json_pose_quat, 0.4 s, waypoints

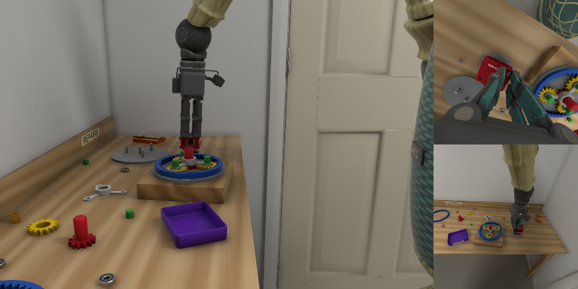R 661 -247 93, 5 2 -100, -35 94 0, 13. Camera 392 642 295, 21 -94 -25, -98 -22 0
{"arm": {"position": [0.661, -0.247, 0.093], "rotation": [0.025, -0.176, 0.984, 0.004], "gripper": 0.013}}

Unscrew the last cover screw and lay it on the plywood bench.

{"arm": {"position": [0.662, -0.248, 0.092], "rotation": [0.025, -0.124, 0.992, 0.002]}}
